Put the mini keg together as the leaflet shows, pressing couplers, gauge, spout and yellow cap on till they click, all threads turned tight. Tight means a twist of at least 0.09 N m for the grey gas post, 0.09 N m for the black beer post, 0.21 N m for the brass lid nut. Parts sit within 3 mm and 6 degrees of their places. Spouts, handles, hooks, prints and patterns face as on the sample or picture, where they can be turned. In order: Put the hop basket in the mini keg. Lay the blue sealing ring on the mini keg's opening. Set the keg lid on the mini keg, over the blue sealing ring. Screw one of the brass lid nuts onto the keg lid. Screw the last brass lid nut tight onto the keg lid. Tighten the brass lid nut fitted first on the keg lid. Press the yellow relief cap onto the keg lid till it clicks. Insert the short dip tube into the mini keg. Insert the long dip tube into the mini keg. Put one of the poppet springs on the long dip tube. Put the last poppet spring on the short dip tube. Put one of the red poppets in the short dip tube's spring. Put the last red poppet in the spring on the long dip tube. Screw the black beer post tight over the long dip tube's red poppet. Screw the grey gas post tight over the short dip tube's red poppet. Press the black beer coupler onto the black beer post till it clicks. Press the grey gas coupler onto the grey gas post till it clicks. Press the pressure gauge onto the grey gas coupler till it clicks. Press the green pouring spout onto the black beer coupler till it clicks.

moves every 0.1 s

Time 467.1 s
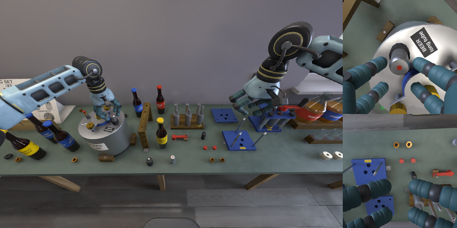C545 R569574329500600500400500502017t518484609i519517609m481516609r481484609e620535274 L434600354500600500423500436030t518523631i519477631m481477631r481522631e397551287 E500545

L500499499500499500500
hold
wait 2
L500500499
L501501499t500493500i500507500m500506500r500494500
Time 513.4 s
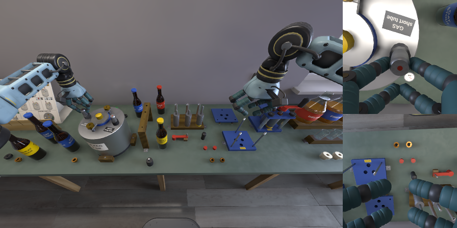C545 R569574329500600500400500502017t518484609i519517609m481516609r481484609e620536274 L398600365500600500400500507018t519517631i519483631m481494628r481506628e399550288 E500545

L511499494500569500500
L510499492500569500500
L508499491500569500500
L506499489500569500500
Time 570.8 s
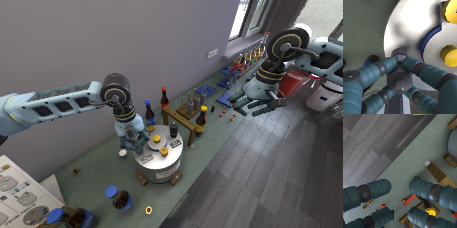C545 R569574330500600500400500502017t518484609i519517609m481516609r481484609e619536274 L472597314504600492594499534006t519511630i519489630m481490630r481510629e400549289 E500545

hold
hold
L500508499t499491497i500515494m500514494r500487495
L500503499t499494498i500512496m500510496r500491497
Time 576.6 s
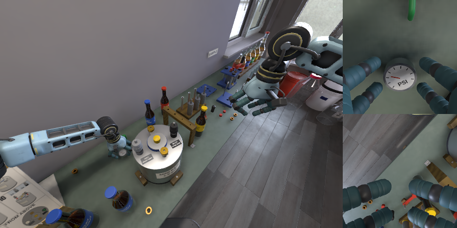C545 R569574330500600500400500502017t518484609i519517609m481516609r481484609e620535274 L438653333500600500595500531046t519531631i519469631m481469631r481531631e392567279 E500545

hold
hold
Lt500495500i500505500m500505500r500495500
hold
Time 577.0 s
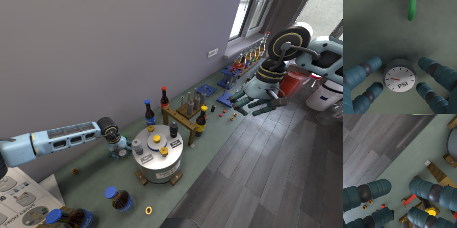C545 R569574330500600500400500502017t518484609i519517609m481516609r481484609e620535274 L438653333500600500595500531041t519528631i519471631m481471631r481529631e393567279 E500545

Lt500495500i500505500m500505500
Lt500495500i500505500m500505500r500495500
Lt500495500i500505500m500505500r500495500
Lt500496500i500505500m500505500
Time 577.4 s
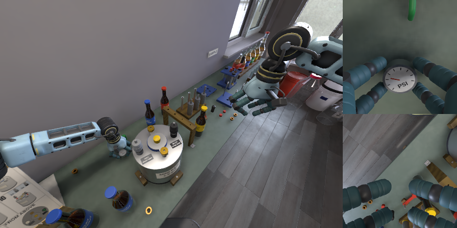C545 R569574330500600500400500502017t518484609i519517609m481516609r481484609e620535274 L438653333500600500595500531029t519522631i519477631m481477631r481523631e393567279 E500545

Lt500496500i500505500m500505500r500496500
Lt500496500i500505500m500505500r500496500
Lt500498500i500505500m500502500r500495500
Lt500497499i500507498m500506498r500494498
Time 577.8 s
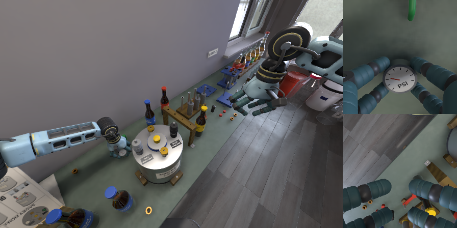C545 R569574330500600500400500502017t518484609i519517609m481516609r481484609e619535274 L438653333500600500595500531024t519520631i519480632m481480631r481521631e393567279 E500545

Lt500492497i500514495m500514495r500487495
Lt500488495i500519492m500520492r500481492
Lr500482493
Lm500518493
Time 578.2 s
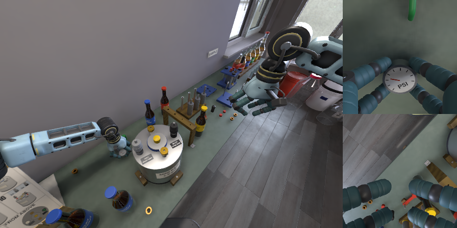C545 R569574330500600500400500502017t518484609i519517609m481516609r481484609e620535274 L438653333500600500595500531020t519518630i519482631m481482630r481519630e393567279 E500545

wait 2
L500487500t499484493i500527487m500527487r500474488
L500473500t499479490i500533481m500534481r500467482
L500455499t499479490i500534480r500467481
L500442499m500534480
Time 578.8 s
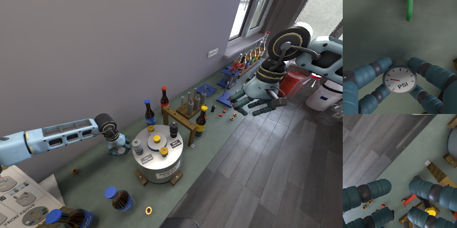C545 R569574330500600500400500502017t518484609i519517609m481516609r481484609e620535274 L438646333500600500595500531018t519517629i519483630m481482630r481518630e391565278 E500545

L500434499i500533481r500467482
L500431499
L501430498
L504429496e498477500
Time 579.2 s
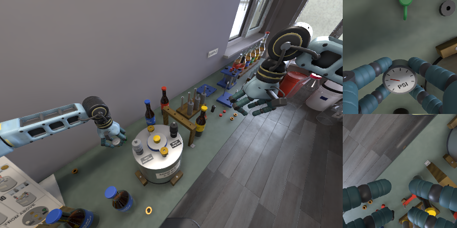C545 R569574330500600500400500502017t518484609i519517609m481516609r481484609e620535274 L439623333500600501595499531018t519517629i519483630m481482630r481518630e388558275 E500545

L509430493500502500500
L516432489499504501500
L525435485499506501500
L532439481499508501500
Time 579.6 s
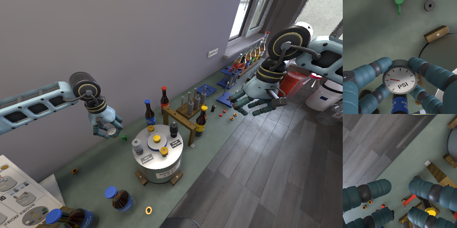C545 R569574330500600500400500502017t518484609i519517609m481516609r481484609e620535274 L443600330500600501596500527018t519517629i519483630m481482630r481518630e389550276 E500545

L538444477499509500500
L542448474499510500500
L545451472499511500500
L546455471499511500500e524476522
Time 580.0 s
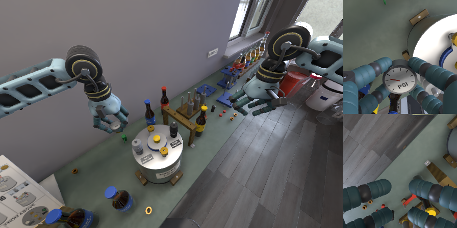C545 R569574330500600500400500502017t518484609i519517609m481516609r481484609e619535274 L457582322500600501599500517018t519517629i519483630m481483630r481518630e394544282 E500545

L545471472499511500500
L542491474499510500500
L530511481499507500500
L516521489
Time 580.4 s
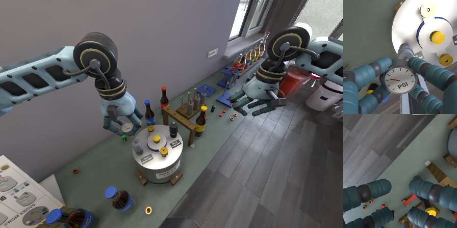C545 R569574330500600500400500502017t518484609i519517609m481516609r481484609e619535274 L469576315499600500600501506018t519517629i519483630m481483630r481518630e401540289 E500545

L505518495
L501510498
hold
hold
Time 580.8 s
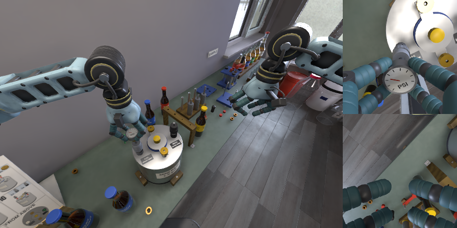C545 R569574330500600500400500502017t518484609i519517609m481516609r481484609e620535274 L472581313499600500600501504018t519517629i519483630m481483630r481518630e402541289 E500545

hold
hold
L500503499499501500500
L500507499
L500510499499501501500
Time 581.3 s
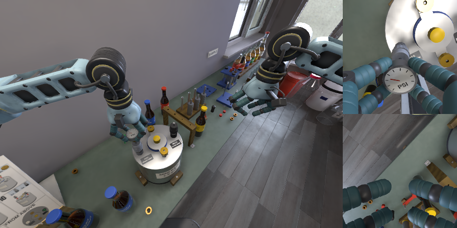C545 R569574330500600500400500502017t518484609i519517609m481516609r481484609e619535274 L472582313499600499600501503018t519517629i519483630m481483630r481518630e402542290 E500545

L500510499
L500510499500501500500
L500510499
L500511499
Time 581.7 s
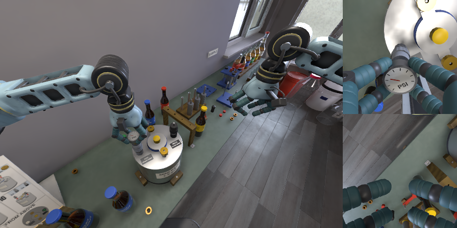C545 R569574330500600500400500502017t518484609i519517609m481516609r481484609e619535274 L472586313499600498600501502018t519517629i519483630m481482630r481518630e401544290 E500545

L499512499
L499512499
L499515499
L499516499
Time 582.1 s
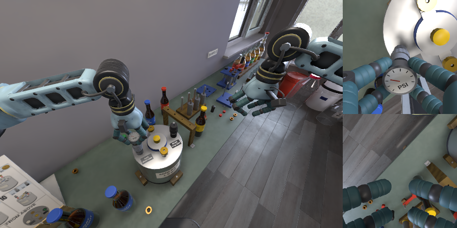C545 R569574330500600500400500502017t518484609i519517609m481516609r481484609e619536275 L472588314499600499600501502018t519517629i519483630m481483630r481518630e401545291 E500545

hold
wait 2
L499507499t499485494i500526487m500526487r500475488
L499501499t499490497i500518493m500518493r500483493
L499497499t499493499i500513496m500513496r500488496
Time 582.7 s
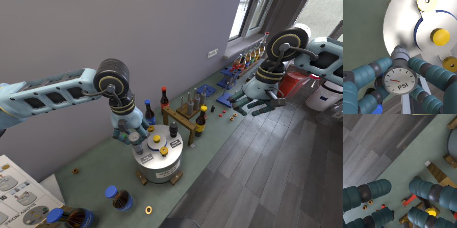C545 R569574330500600500400500502017t518484609i519517609m481516609r481484609e619536275 L472587314499600499600501502018t519517629i519483630m481482630r481518630e401545291 E500545

L499496499t499495499i500510497m500510497r500491497
L499496498t500497500i500507498m500507498r500493499
Lt500498500i500505499m500506499r500495499
Li500504499m500504499r500496499
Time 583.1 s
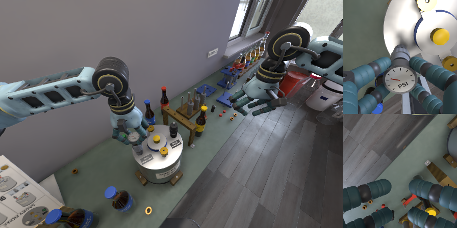C545 R569574330500600500400500502017t518484609i519517609m481516609r481484609e619535274 L472587313499600498600501502021t519519630i519481631m481481631r481520631e401544290 E500545

L500497499t499499500i500503499m500503499r500497499
Lm500502499
Li500502499r500498499
Lt500499500i500501500m500501500r500499500
Lt501500500i500501500m500501500r500499500
Lt500502500i500498500m500498500r500502500
Lt500504500i500496500m500496500r500504500
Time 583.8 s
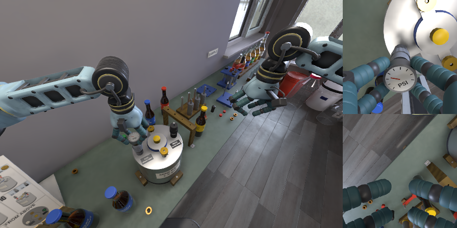C545 R569574329500600500400500502017t518484609i519517609m481516609r481484609e619535274 L472586313499600499600501502024t520520631i519480631m481480631r481521631e401544290 E500545

Lt499511500i500489500m500489500r500511500
Li500488500r500510500
Li500492500r500506500
Li500497500m500497500
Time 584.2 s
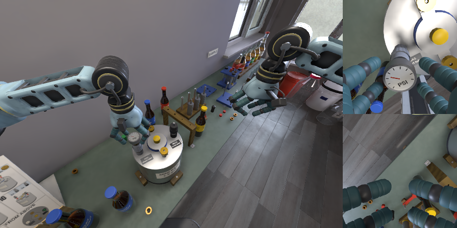C545 R569574330500600500400500502017t518484609i519517609m481516609r481484609e619535274 L472586313499600498600501502046t519531631i519469631m481469631r481531631e402544290 E500545

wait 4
L499488499
L498476500500497500500t500496500i500504500m500504500r500496500
L492469508500487500500t500498500i500503500m500503500r500497500e502485498
L486472517500474500500t500497500i500503500m500503500r500497500e498486495
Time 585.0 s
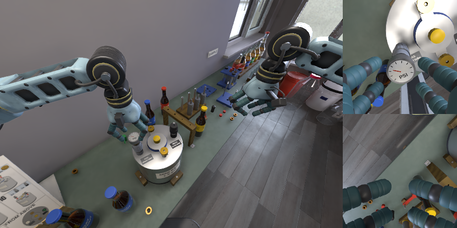C545 R569574330500600500400500502017t518484609i519517609m481516609r481484609e619535274 L472582313499600498600501504043t519529631i519470631m481471631r481529631e402541290 E500545

L479484526500462500500i500503499m500503499r500497499
L475497531500455500500t500499500i500501500m500501500r500499500
L473506533500452500500t500499500i500501500
L473510534501451500500
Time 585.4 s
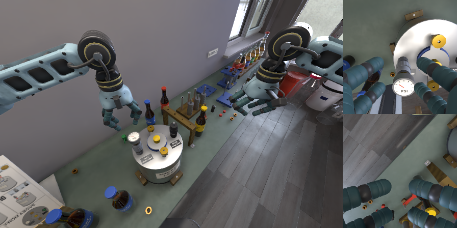C545 R569574330500600500400500502017t518484609i519517609m481516609r481484609e619535274 L464577324500600498585501553039t519528631i519473631m481473631r481527631e400540288 E500545

L474511533501451501500
L474511534501451501500
L474511534501451501500
L473511534501450501500
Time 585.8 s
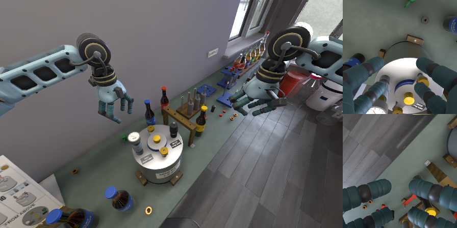C545 R569574330500600500400500502017t518484609i519517609m481516609r481484609e619535274 L457580334501600498549501587038t519527631i519473631m481473631r481527631e399541287 E500545

L473511534501450501500e502500502
L473512533501451501500
L474514533501451501500
L474518533501451501500
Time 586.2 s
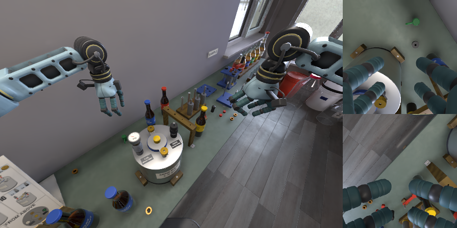C545 R569574330500600500400500502017t518484609i519517609m481516609r481484609e620535274 L446585348501600499485502599038t519527631i519473631m481473631r481527631e400542288 E500545

L475526533501452501500
L476536532501455501500
L480547526501463501500
L485556519501472501500
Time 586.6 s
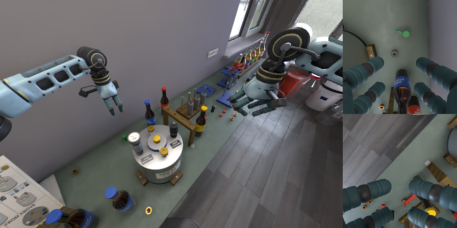C545 R569574329500600500400500502017t518484609i519517609m481516609r481484609e620535274 L438596359501600499437502577038t519527631i519473631m481473631r481527631e403546291 E500545

L491561510501483501500
L496563504
L499564500
L501564499
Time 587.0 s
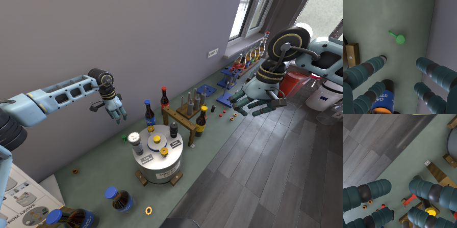C545 R569574329500600500400500502017t518484609i519517609m481516609r481484609e620535274 L436617362500600499426501567038t519527631i519473631m481473631r481527631e404554292 E500545

L501563498
L501561498
L501552498
L500540498
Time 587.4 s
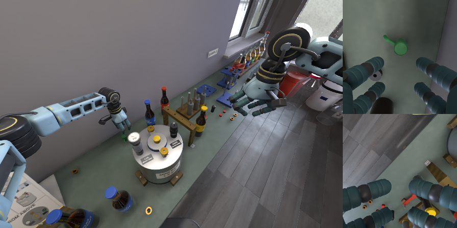C545 R569574329500600500400500502017t518484609i519517609m481516609r481484609e620535274 L436637362500600499426501567038t519527631i519473631m481473631r481527631e407563294 E500545

L500524498
hold
L500503499
hold
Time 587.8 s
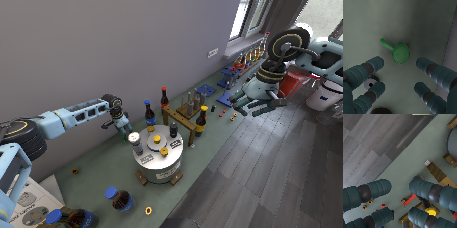C545 R569574329500600500400500502017t518484609i519517609m481516609r481484609e620535274 L436644362500600500426501567038t519527631i519473631m481473631r481527631e408565294 E500545

hold
hold
L502495495501489500500e496494498
L504491492501478500500
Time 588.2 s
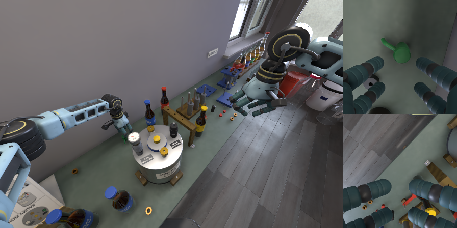C545 R569574329500600500400500502017t518484609i519517609m481516609r481484609e620535274 L436643361500600500422500562038t519527631i519473631m481473631r481527631e408565294 E500545

L505491488502466499500
L506495486502460499500
L504497487502456499500
L501499491502454499500
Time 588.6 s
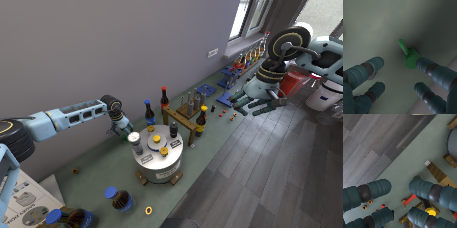C545 R569574329500600500400500502017t518484609i519517609m481516609r481484609e620535274 L438641357500600503402499520038t519527631i519473631m481473631r481527631e404563291 E500545

L495499496502454499500
L490500502502454499500
L484499507502454500500
L481500511502455500500
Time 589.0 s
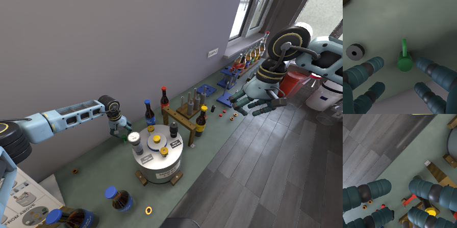C545 R569574329500600500400500502017t518484609i519517609m481516609r481484609e620535274 L434641358498600505406500466038t519527631i519473631m481473631r481527631e402563290 E500545

L482504511501460501500
L485508509501468501500
L490507506501480501500
hold
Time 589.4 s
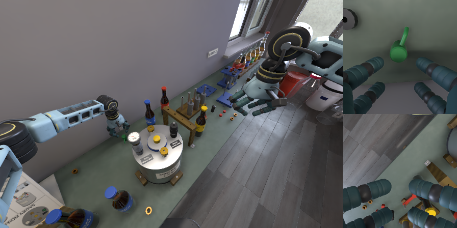C545 R569574329500600500400500502017t518484609i519517609m481516609r481484609e620535274 L430643362496600505423500436038t519527631i519473631m481473631r481527631e404564291 E500545

hold
L500499499
hold
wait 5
L501506499
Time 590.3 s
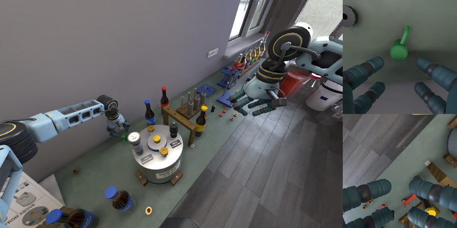C545 R569574329500600500400500502017t518484609i519517609m481516609r481484609e620535274 L429643362496600505424500435038t519527631i519473631m481473631r481527631e404565291 E500545

L502513499
L502516499
L501515498
L501514498
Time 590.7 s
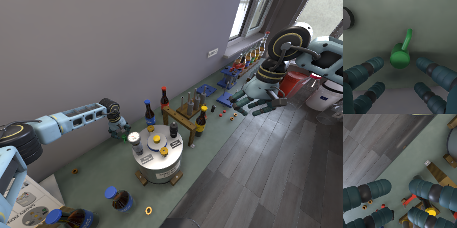C545 R569574329500600500400500502017t518484609i519517609m481516609r481484609e620535274 L430649362496600505424500435038t519527631i519473631m481473631r481527631e405567292 E500545

L500512499e506503503
L500508499
hold
hold
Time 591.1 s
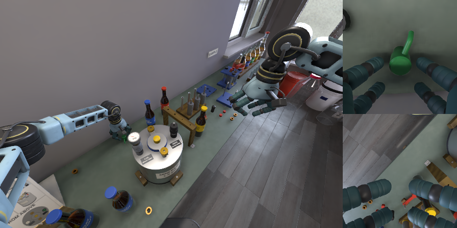C545 R569574329500600500400500502017t518484609i519517609m481516609r481484609e620535274 L430652362496600505424500435038t519527631i519473631m481473631r481527631e407568292 E500545

hold
Lt500495500i500505500m500505500r500495500
hold
Lt500495500i500505500m500505500r500495500
Lt500495500i500505500m500505500r500495500
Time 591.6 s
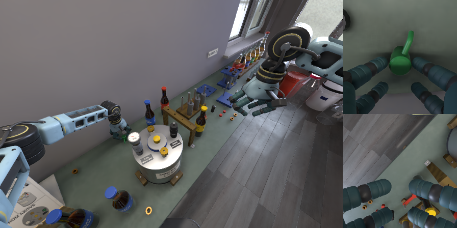C545 R569574329500600500400500502017t518484609i519517609m481516609r481484609e620535274 L430652362496600505424500435029t519522631i519477631m481477631r481523631e407568292 E500545

Lt500495500i500505500m500505500r500495500
Lt500495500i500505500m500505500r500495500
Lt500501500i500500499m500505500r500495500
Lt500501500m500505500r500495500
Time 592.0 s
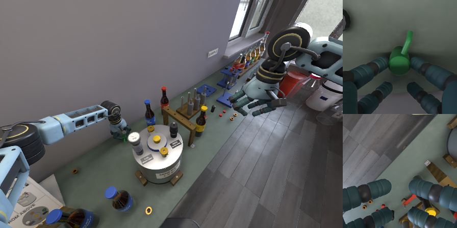C545 R569574329500600500400500502017t518484609i519517609m481516609r481484609e620535274 L430652362496600505424500435024t519520631i519479631m481483631r481516631e407568293 E500545

Lm500505500r500495500
Lm500505500r500495500
Li500499501m500505500r500495500
Lm500505500r500495500
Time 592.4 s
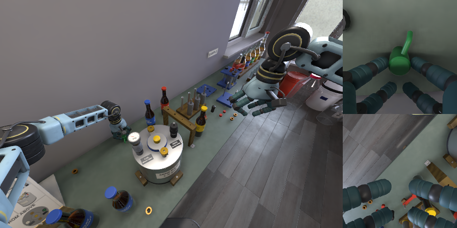C545 R569574329500600500400500502017t518484609i519517609m481516609r481484609e620535274 L430652362496600505424500435026t519520631i519479631m481489631r481511631e407568292 E500545

Lm500505500r500495500
Lm500505500r500495500
Lt500498499i500503499m500502499r500499499
Lt500493498i500509497m500507496r500493496
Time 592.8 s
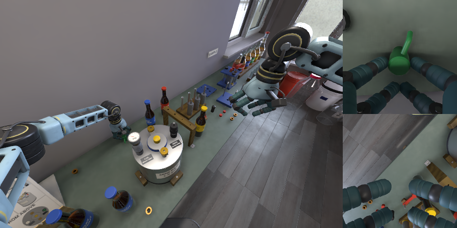C545 R569574329500600500400500502017t518484609i519517609m481516609r481484609e620535274 L430652362496600505424500435025t519520631i519478631m481493631r481507631e407568292 E500545

Lt500495500i500505500m500503500r500497500
Lt500498500i500504499m500504499r500496499
Lt500495498i500511497m500510496r500491496
Lt500491496i500517494m500516492r500485492
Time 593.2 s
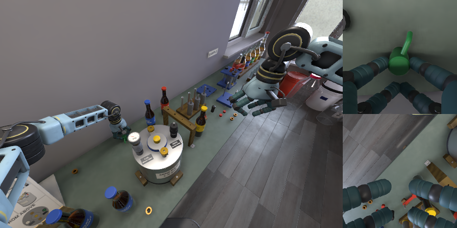C545 R569574329500600500400500502017t518484609i519517609m481516609r481484609e620535274 L430652362496600505424500435021t519518631i519480631m481494631r481506631e407568292 E500545

Lt500490496i500517494m500516492r500485492
Lt500490496r500484492
Li500517494m500516492
hold
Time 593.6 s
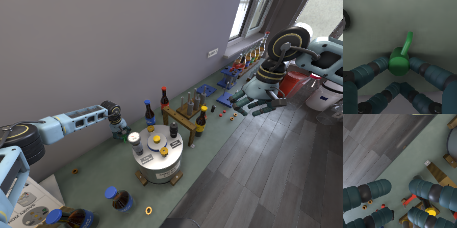C545 R569574329500600500400500502017t518484609i519517609m481516609r481484609e620535274 L430652362496600505424500435020t519517630i519481631m481495631r481506631e407568292 E500545

hold
L500487499
L501473498500502500500
L504455497500510500500
L508445496500520500500
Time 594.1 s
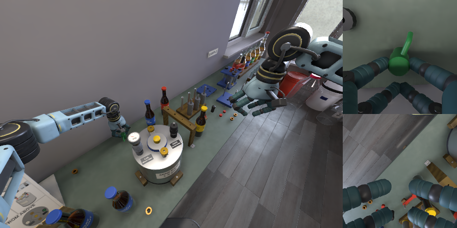C545 R569574329500600500400500502017t518484609i519517609m481516609r481484609e620535274 L431644361496600505422500438020t519517630i519481631m481495631r481506631e404564291 E500545

L513444494500532499500
L517450493500540499500
L519458492500546500500
L520465492500549500500
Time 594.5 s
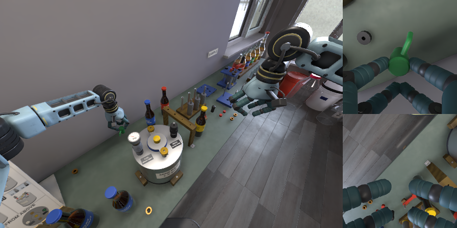C545 R569574329500600500400500502017t518484609i519517609m481516609r481484609e620535274 L436627360499600507403501476020t519517630i519481631m481495631r481506631e400558289 E500545

L520471492499550500500
L521475492499550500500
L521478492499550500500
Re499499501 L520480491500550500500e504491504
